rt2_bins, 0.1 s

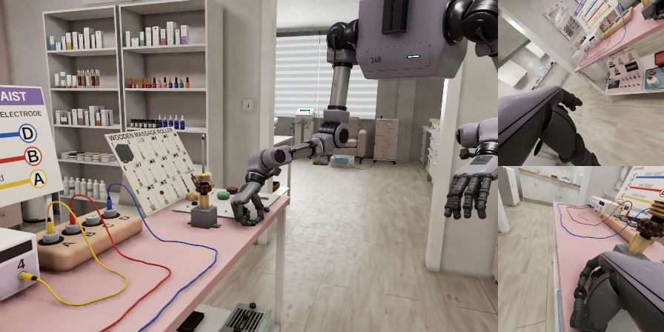R 476 -212 758, -1 34 -94, 100 -6 -3, 10, tips 16 27 109, 22 60 110, 5 44 75, -11 40 66, -27 38 60. L 292 316 897, 20 14 -97, -97 19 -17, 96, tips 15 12 123, 26 -105 124, 5 -106 125, -16 -106 122, -40 -102 103. Base. Camera 1165 587 1141, -63 -75 -18, -77 64 1

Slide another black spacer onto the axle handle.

0 128 128 131 128 128 128 232 128 127 127 128 128 127 128 128 127 128 128 128 128 128 128 128 128 128 128 128 128 0 128 128 128 128 128 128 128 128 128 128 128 128 128 128 128 128 128 128
